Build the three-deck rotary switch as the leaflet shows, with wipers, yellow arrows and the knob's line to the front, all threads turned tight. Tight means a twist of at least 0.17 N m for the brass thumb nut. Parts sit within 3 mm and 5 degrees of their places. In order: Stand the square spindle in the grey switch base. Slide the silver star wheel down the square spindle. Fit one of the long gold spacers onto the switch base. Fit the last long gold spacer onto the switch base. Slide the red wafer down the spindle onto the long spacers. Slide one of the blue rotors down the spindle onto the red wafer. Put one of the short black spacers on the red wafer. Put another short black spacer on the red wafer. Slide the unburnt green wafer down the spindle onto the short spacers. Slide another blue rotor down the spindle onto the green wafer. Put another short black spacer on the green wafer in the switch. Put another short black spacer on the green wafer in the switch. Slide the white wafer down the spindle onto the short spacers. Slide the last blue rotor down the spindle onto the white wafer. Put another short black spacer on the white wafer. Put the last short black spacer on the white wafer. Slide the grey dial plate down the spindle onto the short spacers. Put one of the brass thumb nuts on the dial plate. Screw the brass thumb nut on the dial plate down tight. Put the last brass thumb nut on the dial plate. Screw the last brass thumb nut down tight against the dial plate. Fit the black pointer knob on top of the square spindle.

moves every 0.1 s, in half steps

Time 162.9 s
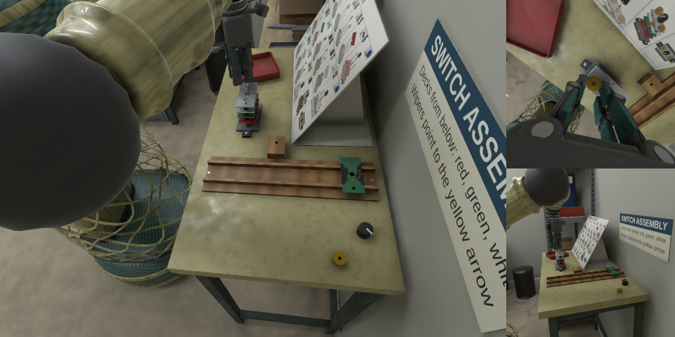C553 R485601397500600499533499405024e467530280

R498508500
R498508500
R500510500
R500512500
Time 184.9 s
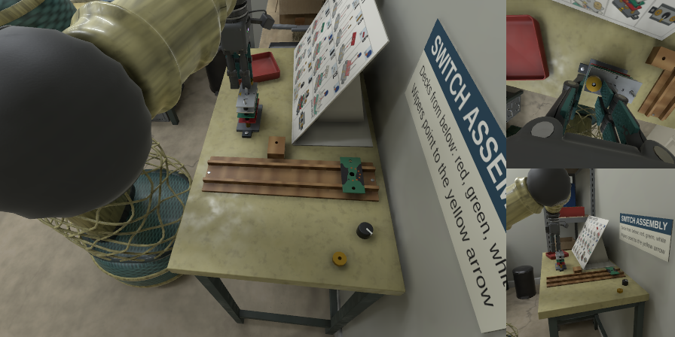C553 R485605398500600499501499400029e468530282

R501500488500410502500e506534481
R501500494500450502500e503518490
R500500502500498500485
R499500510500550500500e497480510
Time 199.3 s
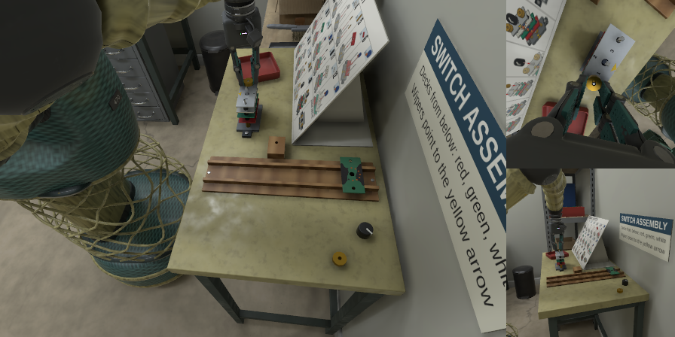C553 R488606402499600499401499487023e464516290

R504500502500532498500
R508500501500560498500e487474513
R510500501498570500500e487472513
R510498499498566500500e488472515
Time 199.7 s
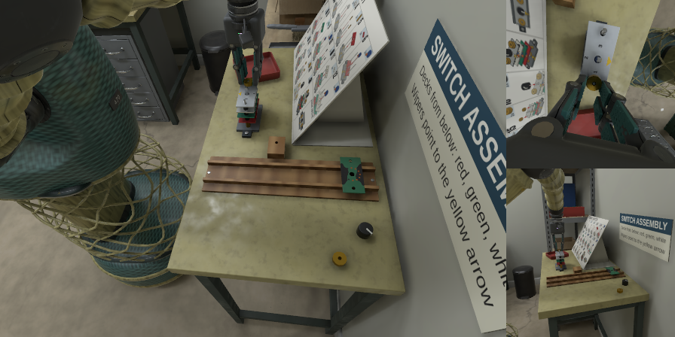C553 R490606402499600498404500528024e462511293

R506498499500542498500e489480507
hold
R500498498500502500500
hold
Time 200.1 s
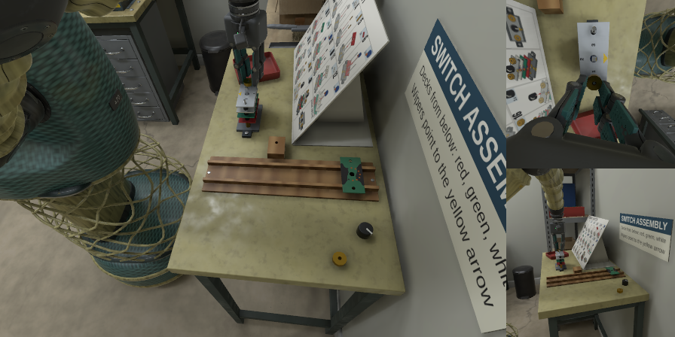C553 R491606402500600499408501540023e460509294

R500498500500504500500
R502498498500528500500
R506498495498554500500e485474514
R508498495498566500500
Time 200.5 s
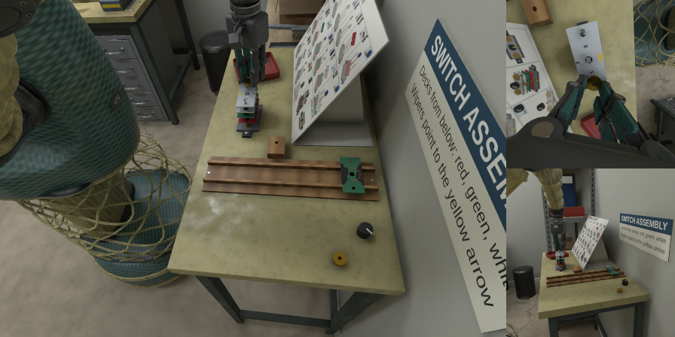C553 R491606402500600499418501557023e459506295

R506498495500566500500
R504498496500542500500e489480509
hold
hold
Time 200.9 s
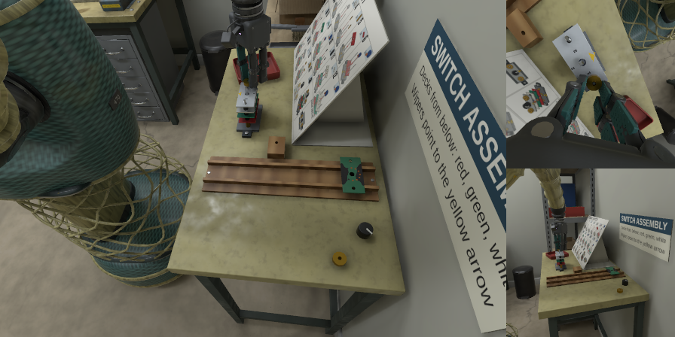C553 R492606401500600499439501580024e456502297

hold
hold
R498498502
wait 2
R498496502500502500510
R498496502500502500506
hold
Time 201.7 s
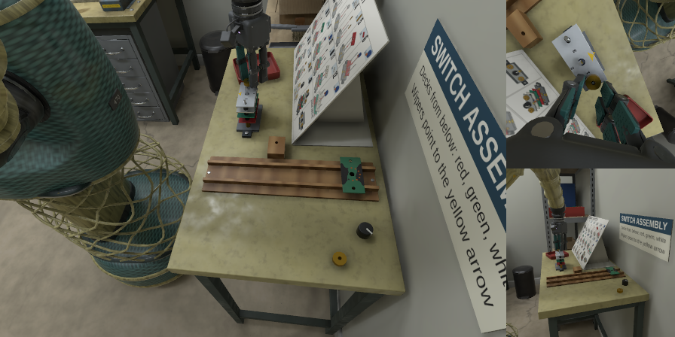C553 R492605401500600499440501580030e456502297

hold
R500502500
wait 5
R500500500
hold
hold
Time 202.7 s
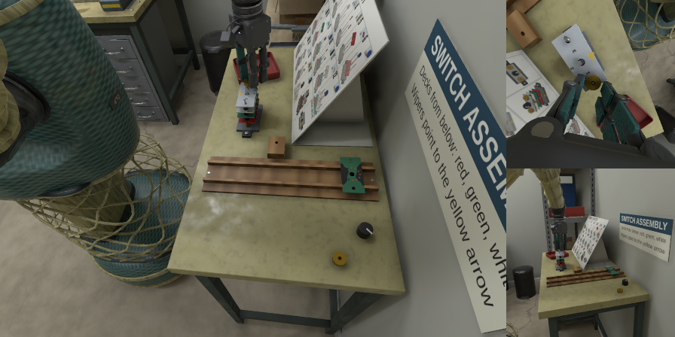C553 R492606401500600499440501580030e456502297

R500480500
R502456496500496500509
R509446469500490500500e478498462
R521452439500482500500e475512436
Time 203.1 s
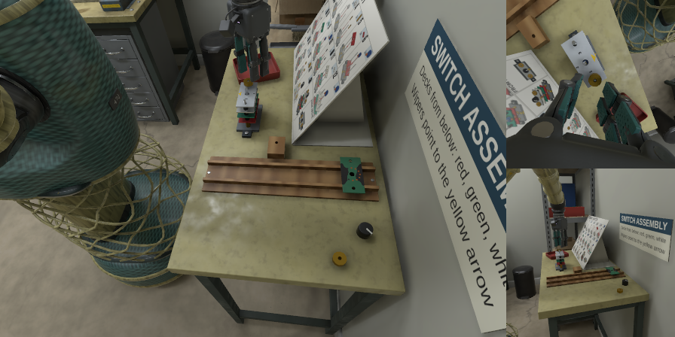C553 R493598398500600499437501578039e453500293

R531474416500476500500e478526424
R532498408500472500500e481538420
R534512406500470500500e481544422
R534516404498470500500e480544426
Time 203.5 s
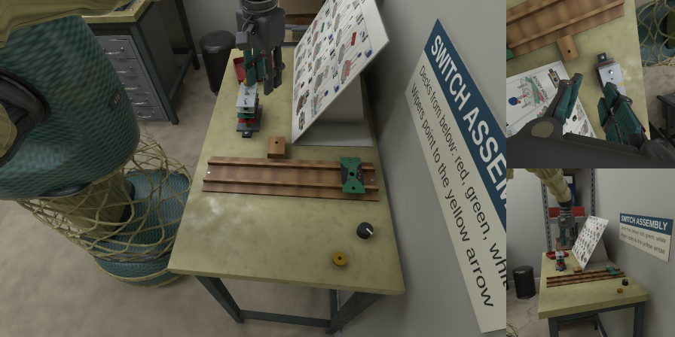C553 R499595381500600499425500566039e448508275

R534516404498468498500e480546428
R534516406500466498500e476546432
R532516406498466500500e475544436
R532516408498464500500e476544442
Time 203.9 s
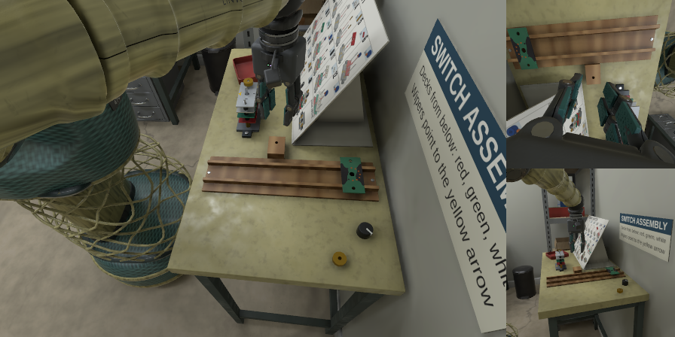C553 R507600357500600499409500542039e443518260

R532516410498464500500e476542446
R532516410500466500500e474540449
R532514410500466498500e473538453
R532514410498464498500e473538457
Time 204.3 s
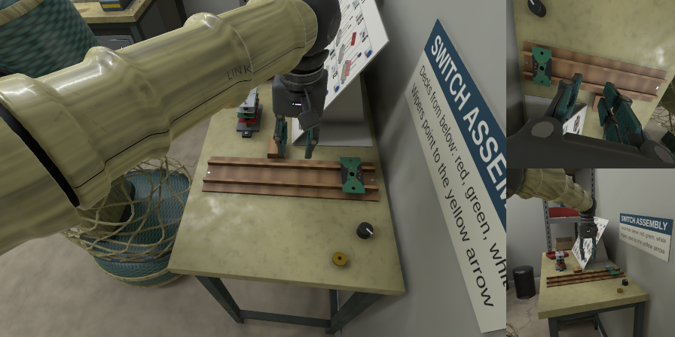C553 R515603337500600500401500516039e437528248

R532516408498464500500e474538461
R532516408498466500500e474536463
R534514406500466498500e474534467
R534514406500468498500e476534468
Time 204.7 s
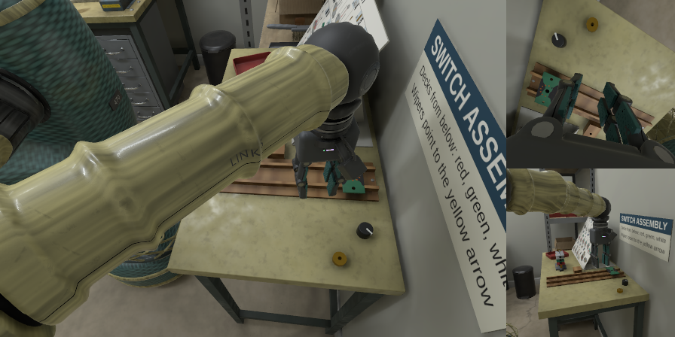C553 R522606317500600499401500489039e431536239

R534516406498470500500e479532472
R532518408498470500500e483528478
R532526410498472498500e486526481
R529534418498478498500e488528483
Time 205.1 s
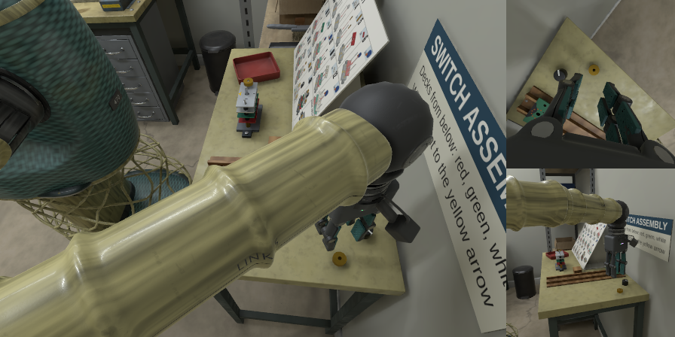C553 R529611296500600499406499467039e427543234

R518540448500484500500
R510538477500490500500
R502524496
R500506502498500498500
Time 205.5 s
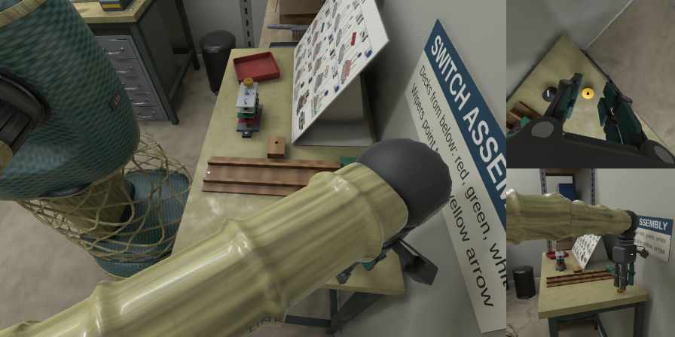C553 R532619288499600499409499459039e427547232

hold
hold
hold
hold
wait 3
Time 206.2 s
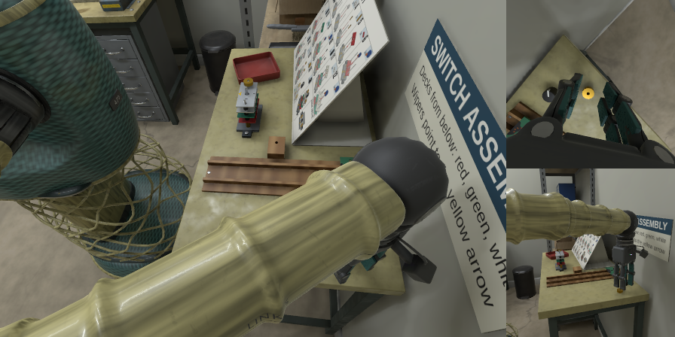C553 R532619288500600499409499459039e427547233

R500516502
R500532502
R500536502
R500530502
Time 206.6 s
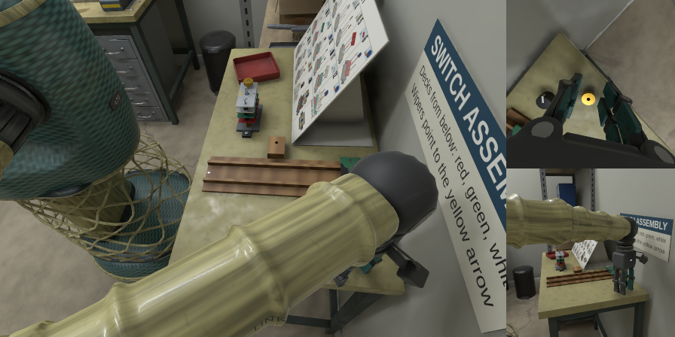C553 R532625288500600499409499459039e428548233

R498518502
hold
hold
R500498500500500500478
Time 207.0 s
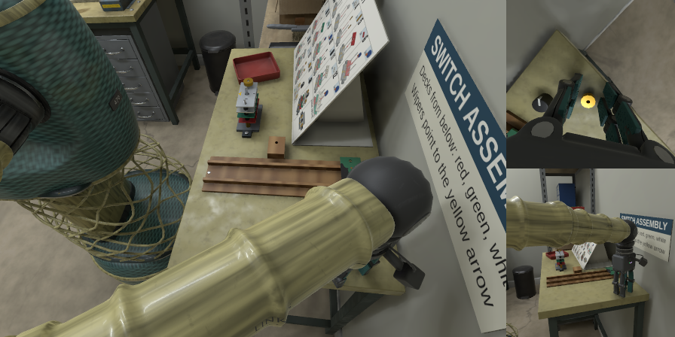C553 R532627288500600499409499459039e428549233

hold
hold
R498500502
hold
hold
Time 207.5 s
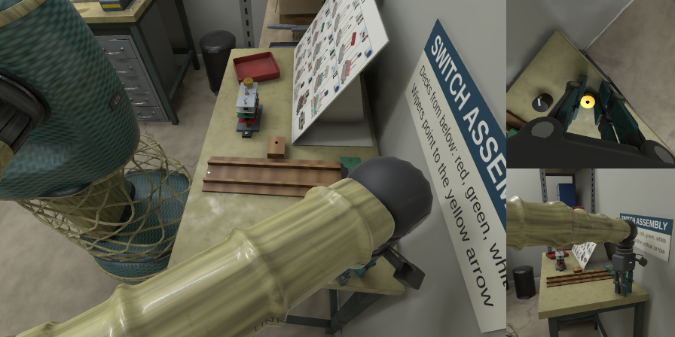C553 R532627288500600499409499459024e428549232

R500500500500500500492
Re500510496
hold
hold
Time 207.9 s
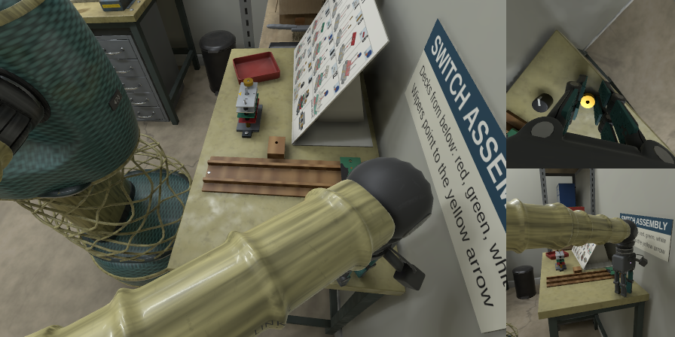C553 R532627288500600499409500459024e428550232

hold
R500476502
R499452506
R489430525
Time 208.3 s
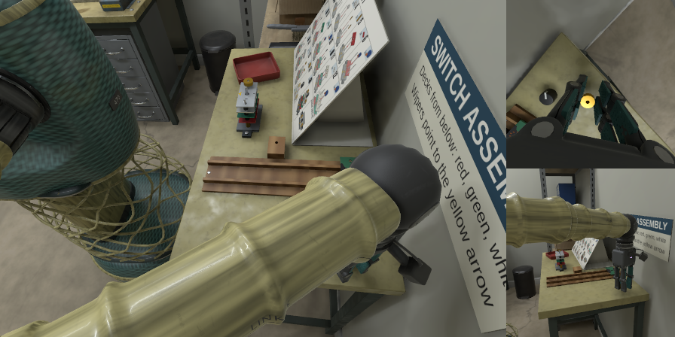C553 R531620289500600499409500459024e427548232

R479426547
R469438570e503472512
R463460587e510476515
R460474595500490502500e516478518
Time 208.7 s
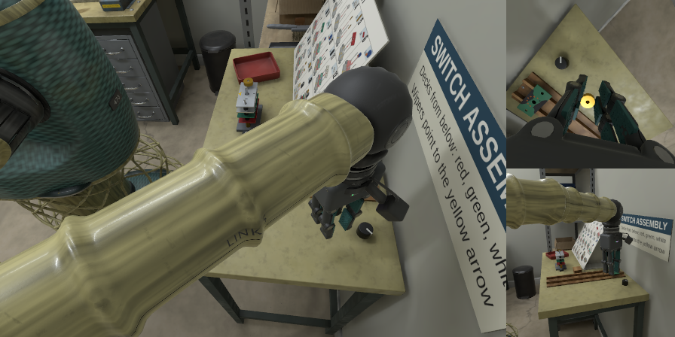C553 R524608305500600498409500458024e427541235

R458478595500476502500e518480520
R460480593500454502500e520482520
R462482591502432502500e522486520
R465484582502422502500e524492519
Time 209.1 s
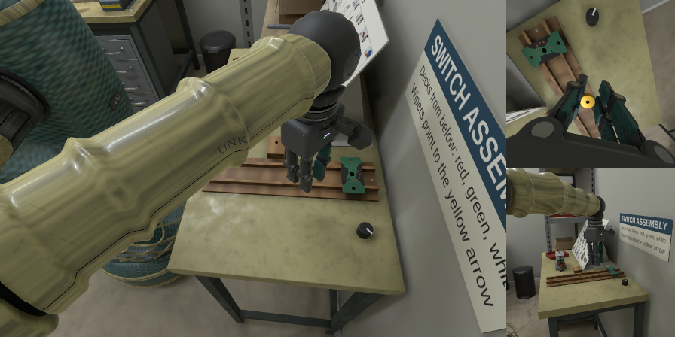C553 R516604325500600498433499426024e432537239

R466486576502420502500e524494519
R468486572502420502500e524494519
R470486574500420500500e526494521
R468484576500422500500e531494527
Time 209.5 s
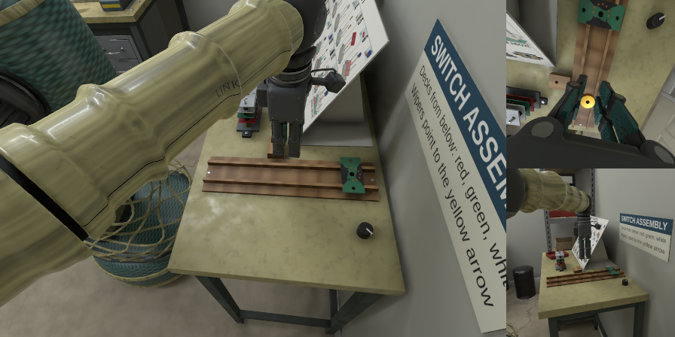C553 R509601341500600498487498401024e438535244

R465484580500424502500e534492531
R461482587502434502500e536486538
R460482593502450502500e539480544
R458482595500474500500e540474552
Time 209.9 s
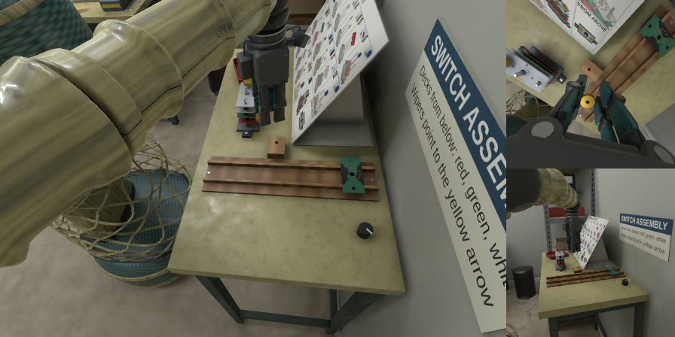C553 R500597360500600498531498405024e446532253

R458484597500492500500
R458492595
R462502589e539478560
R474518559
